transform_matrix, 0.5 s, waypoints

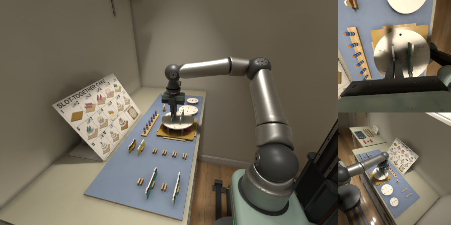R 429 -272 94, 0 0 -100, -100 2 0, 3. Base. Camera 275 419 518, 22 -84 -50, -97 -23 -3
matrix: -0.022 -1.000 0.004 0.429 -1.000 0.022 -0.002 -0.272 0.002 -0.004 -1.000 0.094; gripper: 0.003
base: 0.000 0.000 0.000

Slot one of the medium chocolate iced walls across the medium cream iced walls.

matrix: -0.023 -1.000 -0.002 0.429 -1.000 0.023 0.004 -0.272 -0.004 0.002 -1.000 0.103; gripper: 0.018
